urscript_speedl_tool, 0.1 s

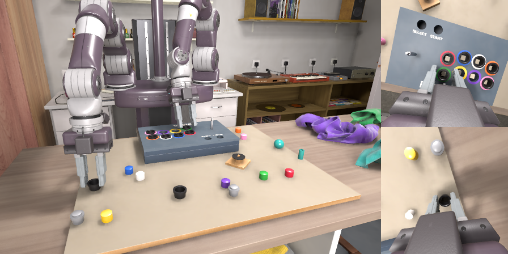R -229 315 495, 2 99 -13, -99 0 -13, 30. L -12 275 783, 13 93 -33, -93 0 -37, 40. Base. Camera 353, 0 34 94, 100 0 0

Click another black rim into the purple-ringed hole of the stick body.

speedl(in_tool([0.000, 0.000, 0.000, 0.00, 0.00, 0.00]), a=5) # right
rq_move(254) # right
speedl(in_tool([0.006, -0.008, -0.008, 0.00, 0.00, 0.00]), a=5) # left
rq_move(164) # left
set_base([0.000, 0.000, 0.00])
